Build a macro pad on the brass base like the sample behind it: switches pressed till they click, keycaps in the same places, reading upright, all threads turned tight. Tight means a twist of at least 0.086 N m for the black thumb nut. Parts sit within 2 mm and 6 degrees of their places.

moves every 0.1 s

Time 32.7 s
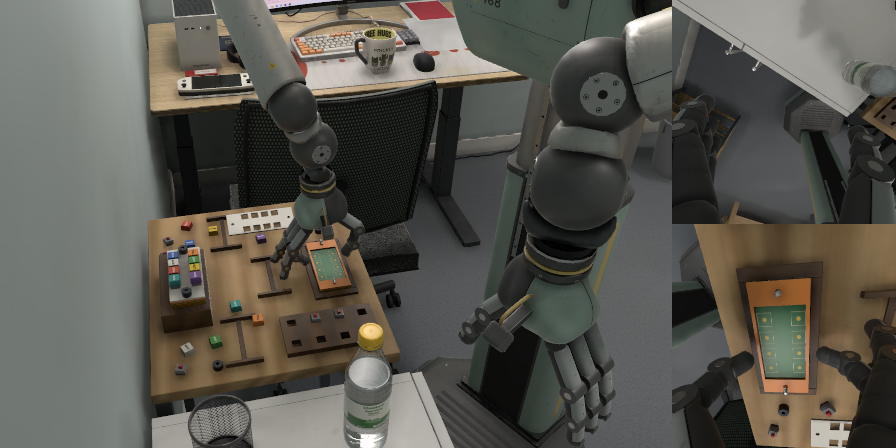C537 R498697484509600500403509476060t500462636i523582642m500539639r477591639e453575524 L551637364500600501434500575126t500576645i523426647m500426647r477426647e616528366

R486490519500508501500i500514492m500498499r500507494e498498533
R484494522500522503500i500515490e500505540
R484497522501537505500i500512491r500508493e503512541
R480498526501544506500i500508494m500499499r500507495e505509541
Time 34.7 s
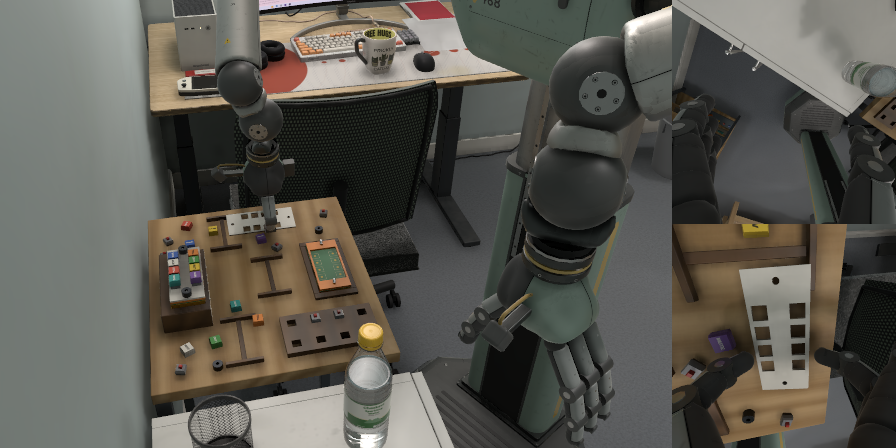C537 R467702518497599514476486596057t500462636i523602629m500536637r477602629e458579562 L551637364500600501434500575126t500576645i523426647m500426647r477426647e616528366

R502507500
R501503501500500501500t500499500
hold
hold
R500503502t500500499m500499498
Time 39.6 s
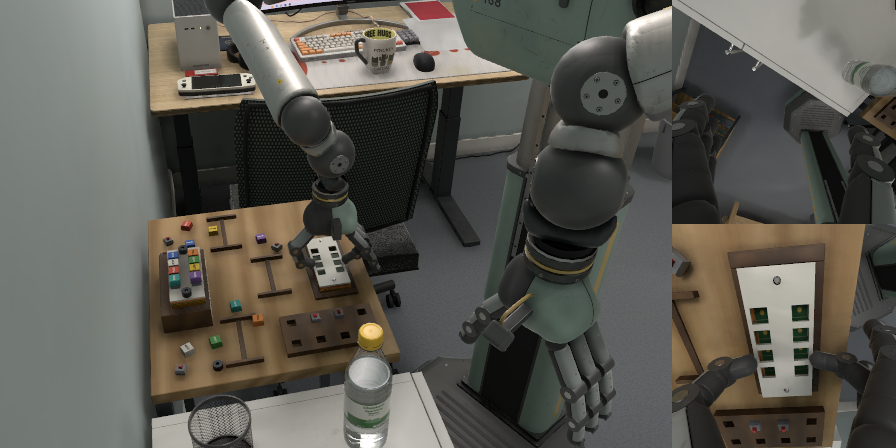C537 R499700480499600501597501524048t500466630i523582643m500531632r477583643e458596532 L551637364500600501434500575126t500576645i523426647m500426647r477426647e616528366

R501505501
R501503501
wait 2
R500502501
R501501502
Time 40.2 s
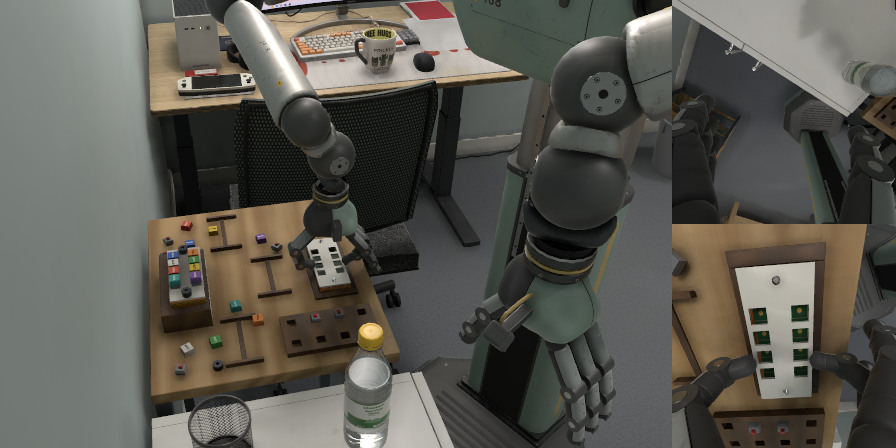C537 R499701480499600501597501524048t500465630i523582643m500531631r477583643e458596532 L551637364500600501434500575126t500576645i523426647m500426647r477426647e616528366

R501501502500499500500
hold
R501502502500500500500
R501502502500501500500
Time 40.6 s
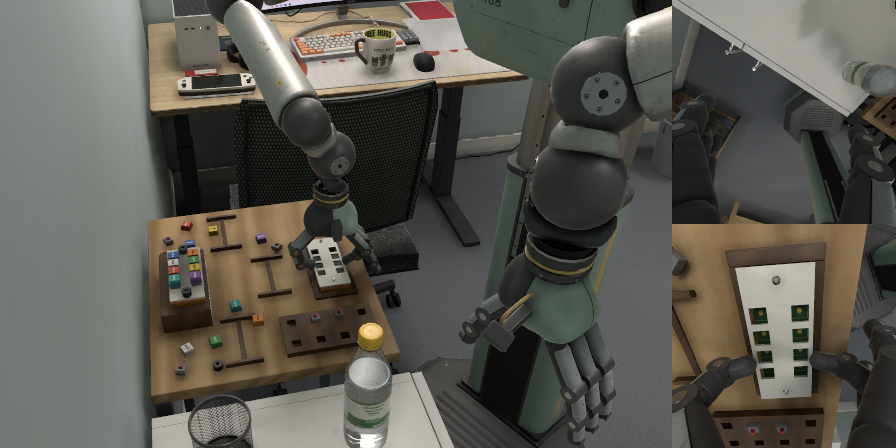C537 R499701480499600500597501524048t500465630i523582643m500531631r477583643e458596532 L551637364500600501434500575126t500576645i523426647m500426647r477426647e616528366

R501503502
hold
R500503501
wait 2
R500502502
R501501502
R500501502500499500500
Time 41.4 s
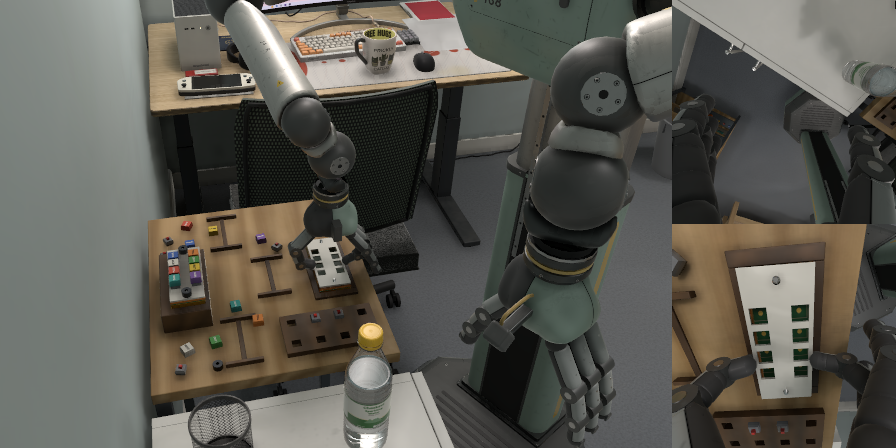C537 R499701480499600500597501524048t500465629i523582643m500531631r477583643e458596532 L551637364500600501434500575126t500576645i523426647m500426647r477426647e616528366

R500501503
R501502503500500500500
R501502502500501500500
R501501501
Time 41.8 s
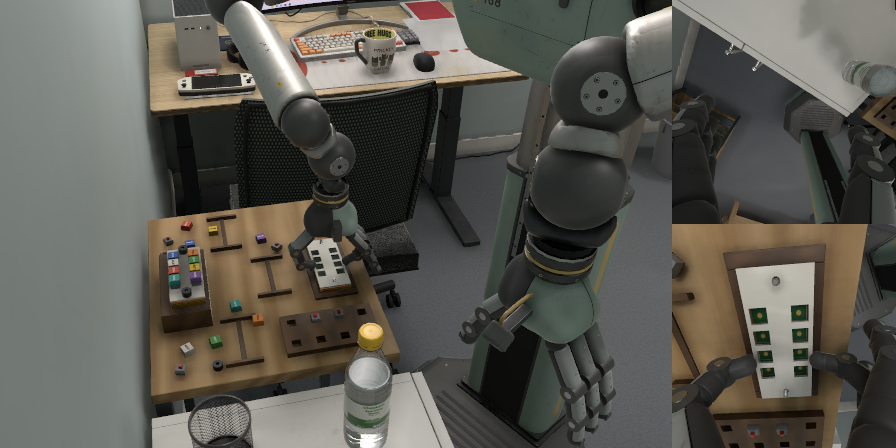C537 R499701481499600500597501524048t500466630i523582643m500531631r477583643e458597532 L551637364500600501434500575126t500576645i523426647m500426647r477426647e616528366

hold
R500501501
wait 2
Rt500502500m500497500
Rt500501500m500499500
Rt500499501m500501500
hold
Rm500502501
Rt500499502m500502502
Rt500494507m500505506
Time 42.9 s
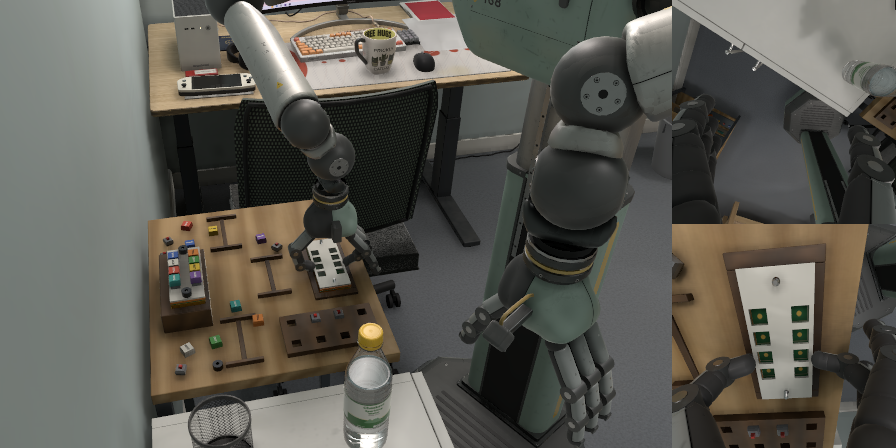C537 R499702481499600500597501523051t500464632i523582643m500533632r477583643e458597533 L551637364500600501434500575126t500576645i523426647m500426647r477426647e616528366

Rm500505506
Rm500504505
Rt500501500i500509495r500508495
Rt500500499m500500501r500509495
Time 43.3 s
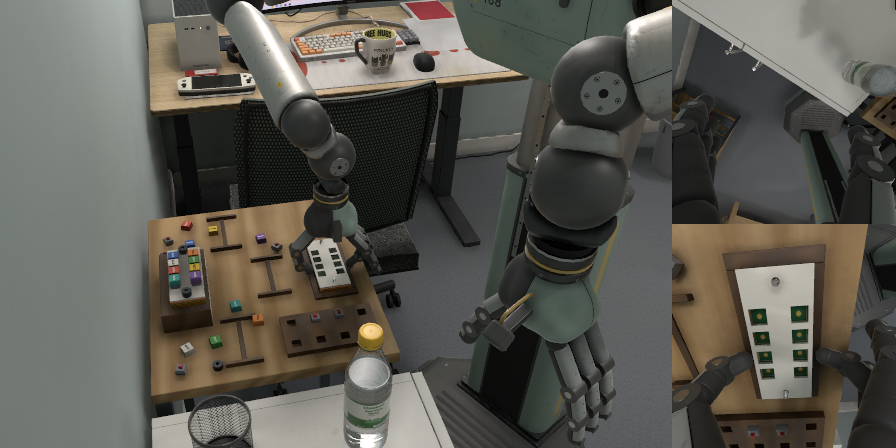C537 R499701481499600500597501523060t500461637i523585641m500538638r477586641e458597533 L551637364500600501434500575126t500576645i523426647m500426647r477426647e616528366

Rt500501498m500499500r500508495
Rt500501498
R500498500
hold
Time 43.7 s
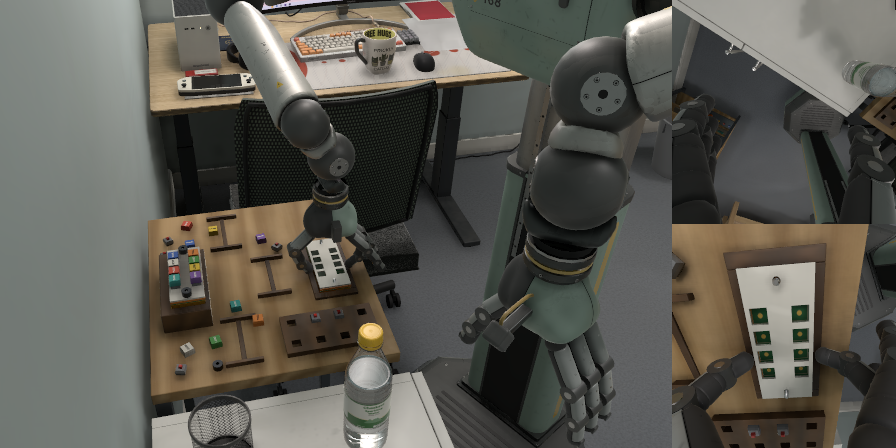C537 R499701481499600500597501523058t500462635i523590638m500537638r477591638e458597532 L551637364500600501434500575126t500576645i523426647m500426647r477426647e616528366

R501497501i500505497r500504497
Rt500500501i500507495r500507495
Ri500509493r500508494
Ri500507495r500507494
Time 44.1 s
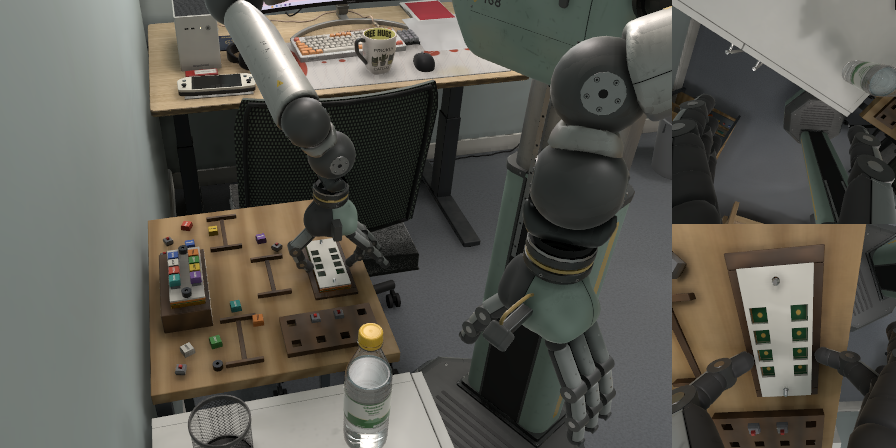C537 R499701481499600500597501523058t500462636i523598633m500537638r477598633e458597533 L551637364500600501434500575126t500576645i523426647m500426647r477426647e616528366

Rr500505496
Ri500503498
R500495501r500502498
R501487501i500501499
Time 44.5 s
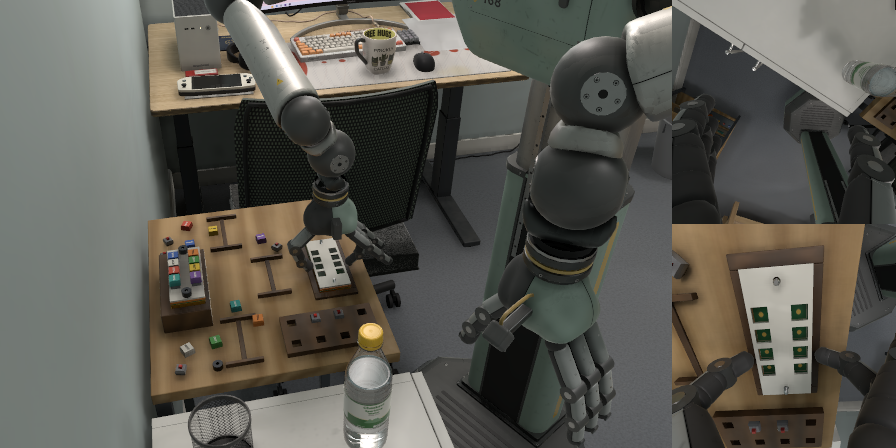C537 R499699481499600500597501524058t500462636i523602630m500537638r477602630e458596533 L551637364500600501434500575126t500576645i523426647m500426647r477426647e616528366

R501481500
R501479500
R500483501r500502498
R500491501
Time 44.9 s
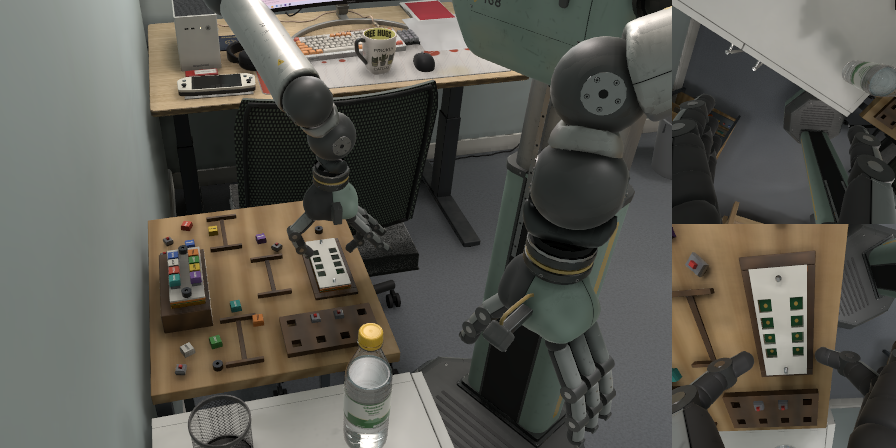C537 R499692481499600500597501524058t500462636i523602629m500537638r477598633e457592533 L551637364500600501434500575126t500576645i523426647m500426647r477426647e616528366

hold
Rr500503498
hold
Rt500498501i500499501m500501501r500501499
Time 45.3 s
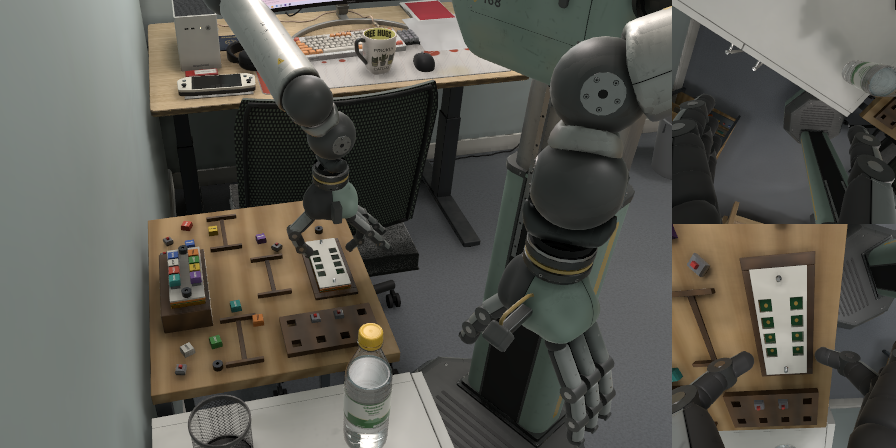C537 R499692481499600500597501524058t500462636i523602629m500537638r477600632e457592533 L551637364500600501434500575126t500576645i523426647m500426647r477426647e616528366

Rt500489507i500492506m500510506r500494505
Rt500476510i500482512m500523509r500484510
Rt500469508i500477514m500529508r500480512
Rt500474503i500479511m500525503r500482509
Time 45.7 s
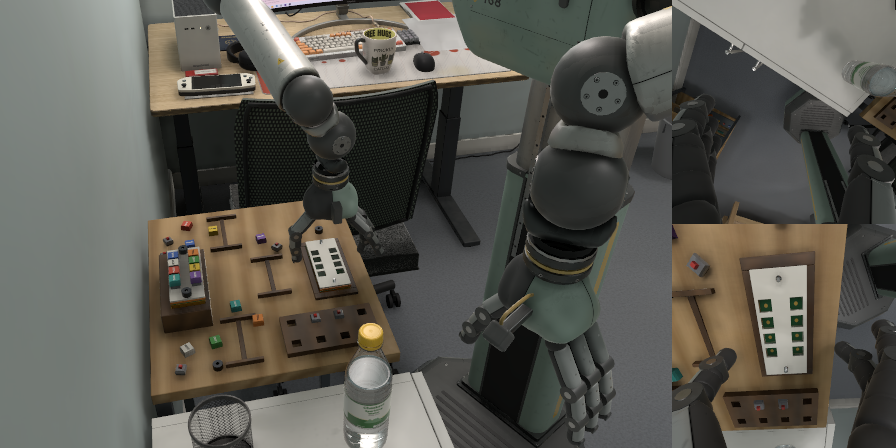C537 R499692481499600500597501524110t500436646i523584642m500564647r477584642e457592533 L551637364500600501434500575126t500576645i523426647m500426647r477426647e616528366

Rt500484500i500487507r500487506
Rt500492499m500507499r500493503
hold
Rm500501500
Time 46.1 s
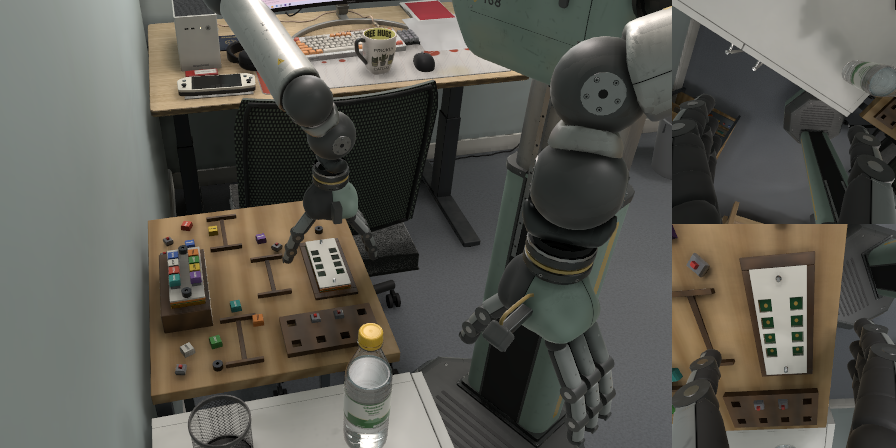C537 R499692481499600500597501524126t500425645i523575647m500574646r477575646e457592533 L551637364500600501434500575126t500576645i523426647m500426647r477426647e616528366

R500499504500494500500t500503499i500496500m500495500r500495500e499495498
R499500509500484500500t500507500i500492500m500491501r500492501e498493503
R498500514500472500500t500510500i500490500m500489500r500490500e498494511
R497501520500460500500t500511500i500490500m500489500r500490500
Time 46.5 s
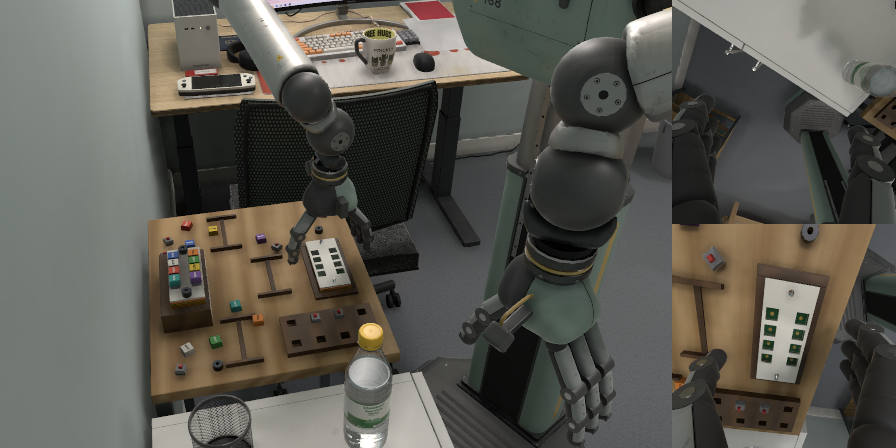C537 R499692485499600500585501552113t500433645i523565647m500564647r477565647e456590535 L551637364500600501434500575126t500576645i523426647m500426647r477426647e616528366

R497500523500453500500t500509500i500490500m500489500r500489500
R497501525500450499500t500507500i500489500m500489500r500489500
R496501524500450499500t500506500i500489500m500489500r500489500
R496501524500450500500t500506500i500489500m500489500r500489500
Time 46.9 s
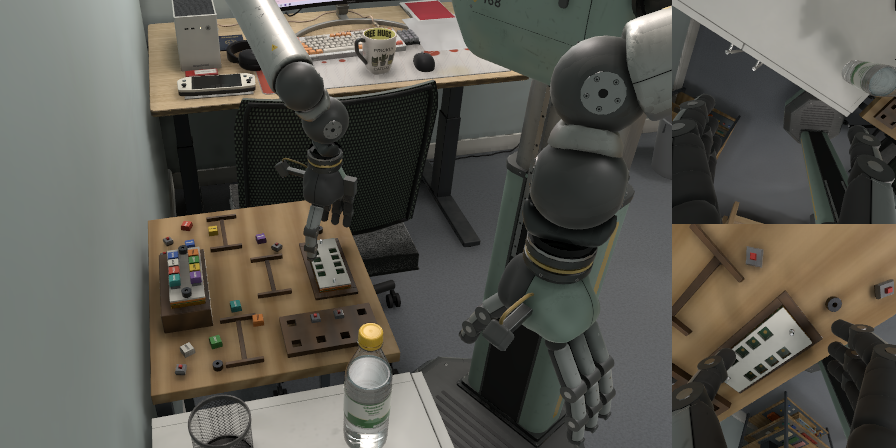C537 R497693495499600500528501596092t500441646i523552647m500551647r477552647e456587546 L551637364500600501434500575126t500576645i523426647m500426647r477426647e616528366

R496500524500450500500t500507500i500489500m500489500r500489500e501488521
R497500524500450499500t500508500i500489500m500488500r500488500
R497501524500450499500t500509499i500489500m500488500r500488500
R497501524500450500500t500509499i500489500m500488500r500488500
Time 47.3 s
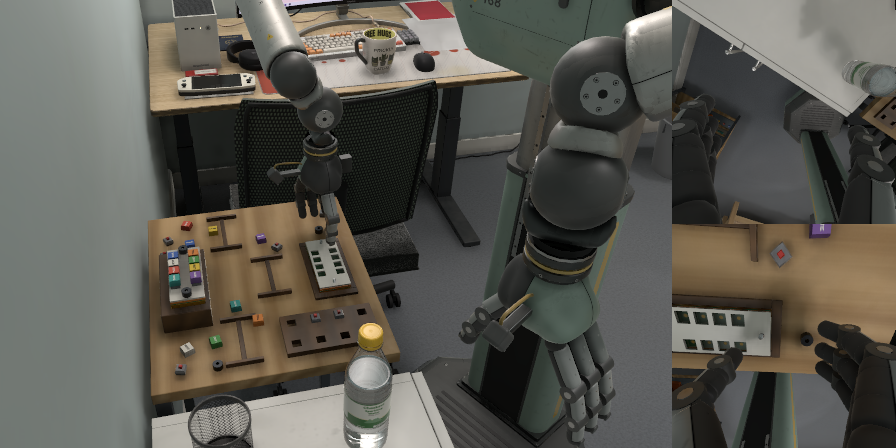C537 R495693505500600500456501590070t500449645i523540647m500537647r477538647e457583556 L551637364500600501434500575126t500576645i523426647m500426647r477426647e616528366

R497500522500455500500t500510500i500488500m500488500r500488500
R497500518501463500500t500510500i500488500m500488500r500488500
R499500512500475500500t500510500i500488500m500489500r500488500
R500500505500488500500t500510500i500494500m500494500r500494500
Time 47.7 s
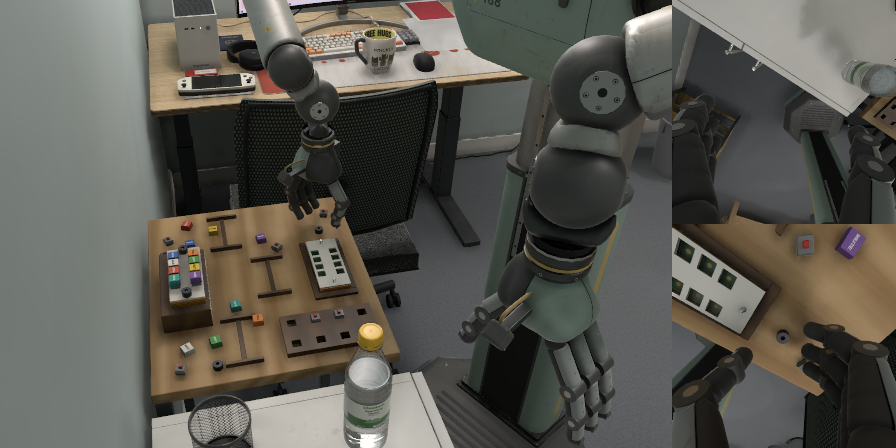C537 R494693512500600500420500559046t500460645i523526647m500524647r477525647e459580564 L551637364500600501434500575126t500576645i523426647m500426647r477426647e616528366

Rt500511500i500494500m500496500r500495500
Rt500512500i500496500
Rt500512500
Rt500504499i500497499m500497499r500497499
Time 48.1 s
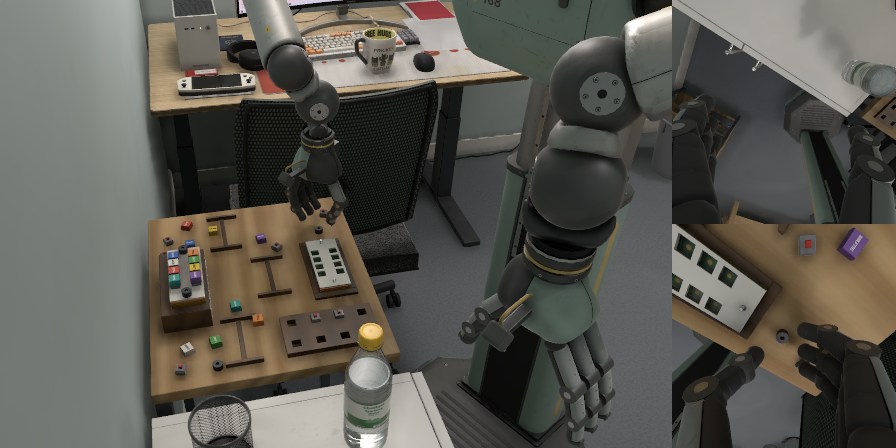C537 R494693512500600500419500559032t500472645i523522647m500521647r477522647e459580565 L551637364500600501434500575126t500576645i523426647m500426647r477426647e616528366

Rt500512496i500492498m500493498r500492498
Rt500503500i500499500m500500499r500499500
Rt500503500i500499500m500499500r500499500
Rt500509498i500497499m500497499r500498499
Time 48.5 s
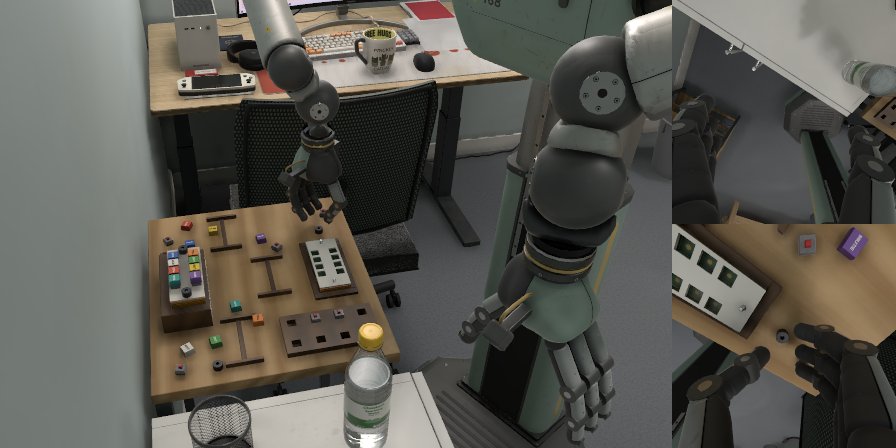C537 R494693512500600500419500559024t500477644i523519646m500519646r477518646e459580565 L551637364500600501434500575126t500576645i523426647m500426647r477426647e616528366

Rt500501501i500502500m500502501r500503500
hold
Ri500504501
Rr500502501
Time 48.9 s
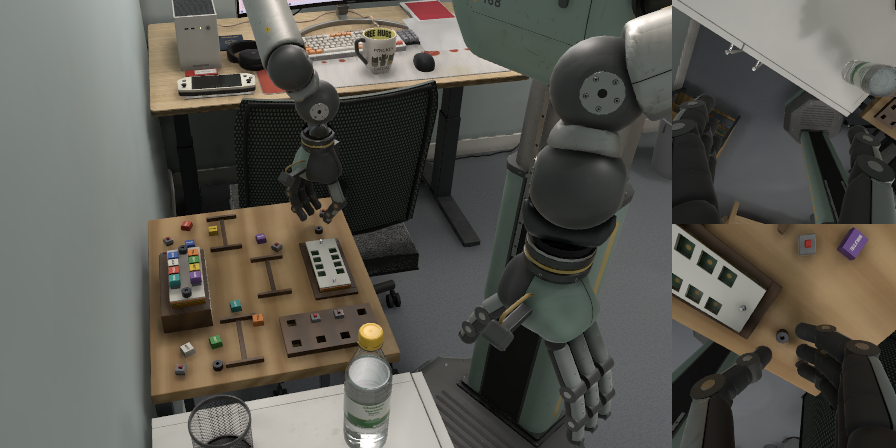C537 R494693512500600500419500559024t500478645i523520646m500520647r477521646e459580565 L551637364500600501434500575126t500576645i523426647m500426647r477426647e616528366

R501504500
R501511499500500501500t500499500
R501516499
R501516500e498506493
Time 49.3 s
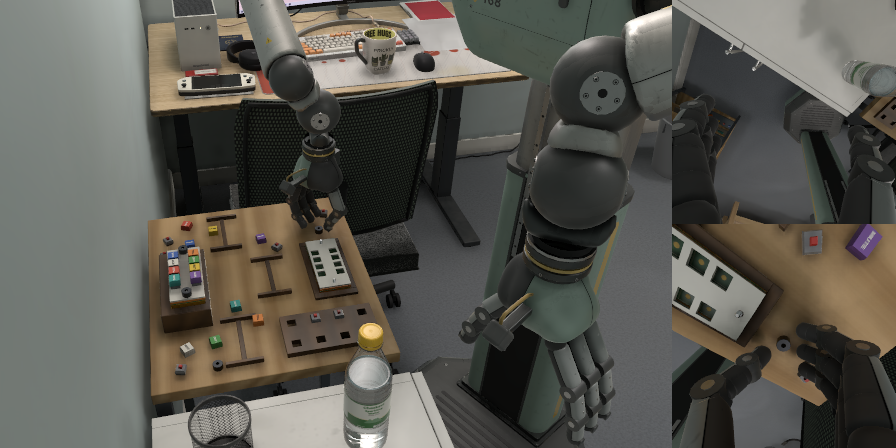C537 R494698511500600500419500559025t500478645i523521647m500520647r477521647e459583562 L551637364500600501434500575126t500576645i523426647m500426647r477426647e616528366

R501513501499500500500e499503495
R501508501e500503497
R501504501
hold
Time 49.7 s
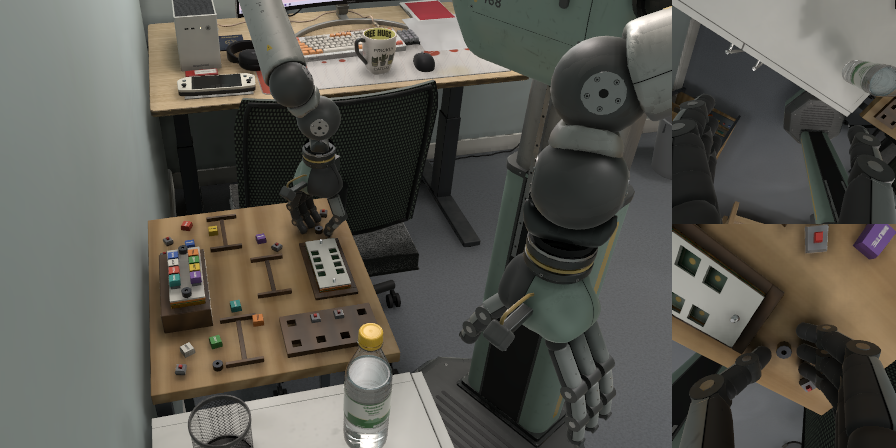C537 R494701511500600500419500559025t500478645i523521647m500520647r477522647e458584561 L551637364500600501434500575126t500576645i523426647m500426647r477426647e616528366

Rr500499500
Rm500501500
hold
Rt500503500i500497500m500497500r500497500
R500502501t500504500i500495500m500495500r500495500
hold
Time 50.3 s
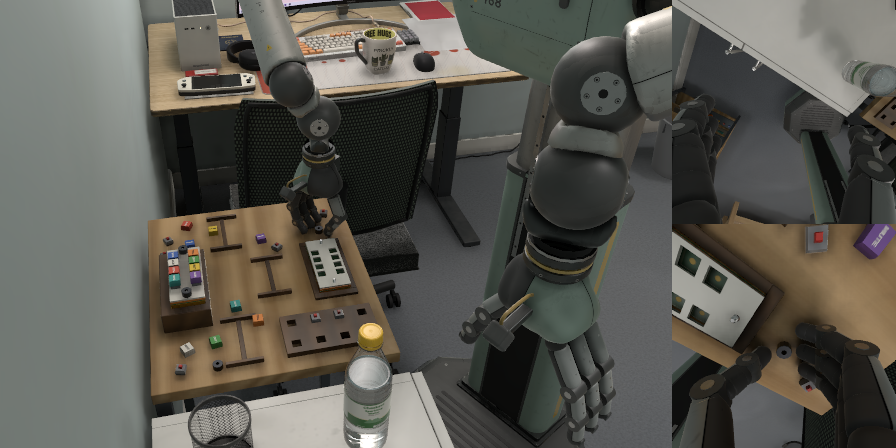C537 R494701511500600500419500559023t500479645i523519647m500519646r477520646e458584561 L551637364500600501434500575126t500576645i523426647m500426647r477426647e616528366

Rt500505500i500495500m500495500r500495500
Ri500495500m500495500r500495500
R500501502t500505500i500495500m500495500r500495500
Rt500505500i500495500m500495500r500495500
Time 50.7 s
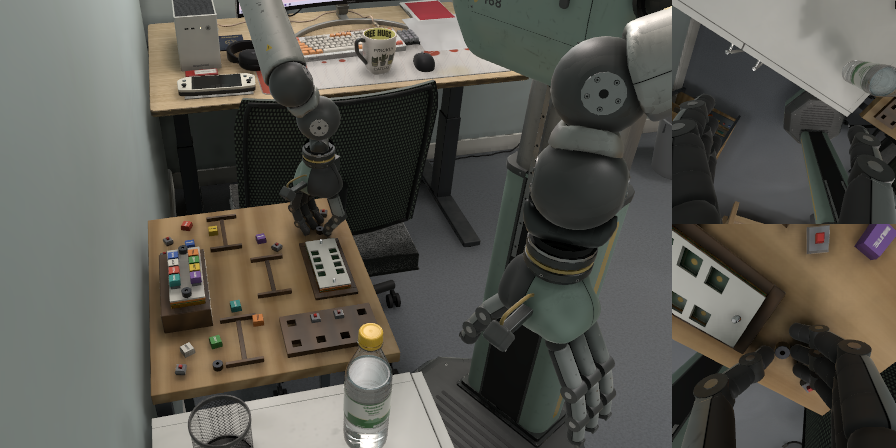C537 R494701511500600499419501559014t500482645i523513647m500513647r477515647e458584562 L551637364500600501434500575126t500576645i523426647m500426647r477426647e616528366

Rt500505500i500495500m500495500r500495500
Rt500500499i500495500m500500499r500495500
Ri500495500r500495500
Ri500495500r500495500
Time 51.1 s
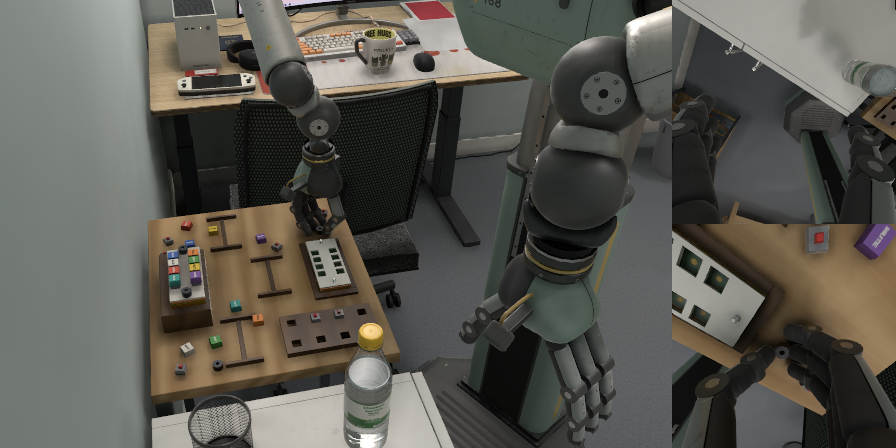C537 R494701511500600499419501559013t500482645i523508647m500513646r477509647e459584562 L551637364500600501434500575126t500576645i523426647m500426647r477426647e616528366

Rr500495500
Rt500503499i500499499m500499500r500500499
R502496500t500506499i500499499m500497500r500499499
R502487500t500507498i500499499m500496499
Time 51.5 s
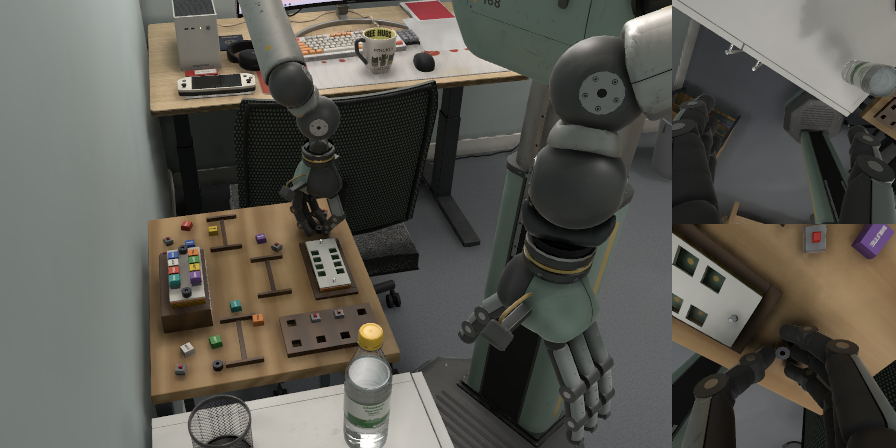C537 R494701511500600500419500559013t500483644i523505646m500513646r477506646e458584562 L551637364500600501434500575126t500576645i523426647m500426647r477426647e616528366

R501482496500497500500
R501485490500490500500i500498499m500494498r500498499
R502489482501480500500m500493498
R502493475501470500500
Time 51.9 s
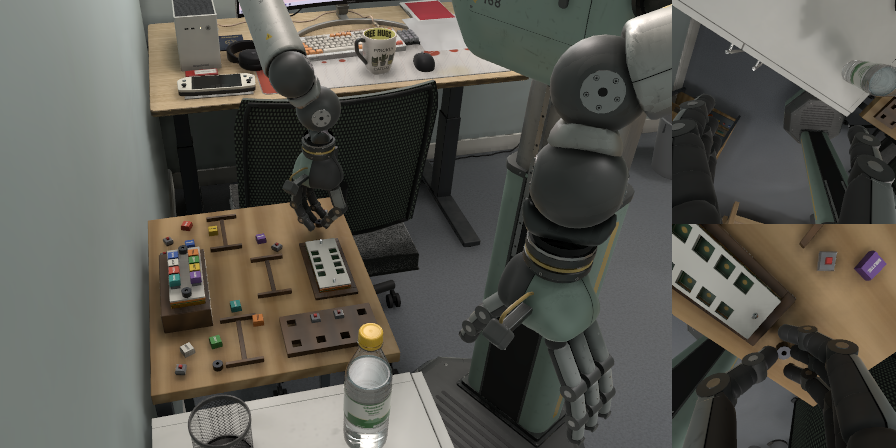C537 R494694507500600500411500546011t500485644i523504645m500514647r477505645e457581558 L551637364500600500434500575126t500576645i523426647m500426647r477426647e616528366

R502495474500467500500
R502496478500472500500
R502497486500481500500t500504499
R501499495500492500500
